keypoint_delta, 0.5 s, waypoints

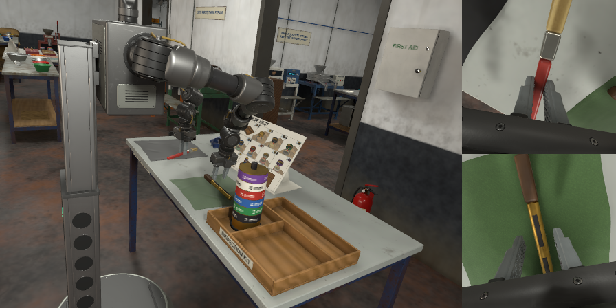R 18 592 1340, -11 98 19, 86 0 51, 40. L -174 570 1542, 0 100 0, 84 0 -54, 15. Base. Camera 654, 4 34 94, 99 -12 0

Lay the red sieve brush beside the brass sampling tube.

R556474469511504482511504482 L598494421489500518508500481 B500500500
